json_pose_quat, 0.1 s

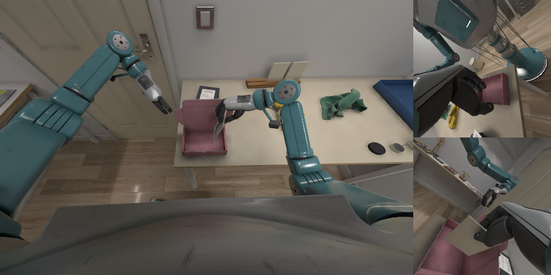R 431 -77 205, 5 35 -93, 26 90 35, 0, tips 15 38 124, 20 52 125, 4 53 125. L 502 156 209, 14 -19 -97, 80 60 -1, 38, tips 15 -20 124, 21 -73 125, 4 -74 125. Base. Camera 110 -3 626, 50 -2 -86, -4 -100 0
{"right": {"position": [0.431, -0.077, 0.205], "rotation": [0.002, 0.131, 0.975, 0.182], "gripper": 0.000, "thumb": [0.015, 0.038, 0.124], "index": [0.020, 0.052, 0.125], "middle": [0.004, 0.053, 0.125]}, "left": {"position": [0.502, 0.156, 0.209], "rotation": [0.106, 0.443, 0.888, -0.056], "gripper": 0.038, "thumb": [0.015, -0.020, 0.124], "index": [0.021, -0.073, 0.125], "middle": [0.004, -0.074, 0.125]}, "base": [0.000, 0.000, 0.000]}

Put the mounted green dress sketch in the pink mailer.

{"right": {"position": [0.434, -0.033, 0.200], "rotation": [0.004, 0.082, 0.976, 0.200], "thumb": [0.018, 0.061, 0.113], "index": [0.019, 0.034, 0.117], "middle": [0.005, 0.045, 0.121]}, "left": {"position": [0.506, 0.150, 0.209], "rotation": [0.110, 0.447, 0.886, -0.055], "index": [0.021, -0.074, 0.125]}}
